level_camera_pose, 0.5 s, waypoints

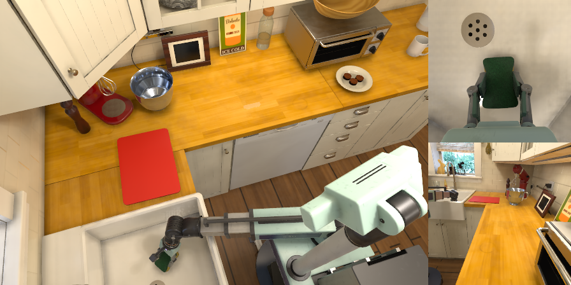R -218 1316 211, -27 90 -34, -78 1 62, 49. Base. Camera 2097, -1 86 52, 100 1 0
R446829303473590466422501562049 B500500500

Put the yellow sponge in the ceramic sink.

R445833303474590466422500562088
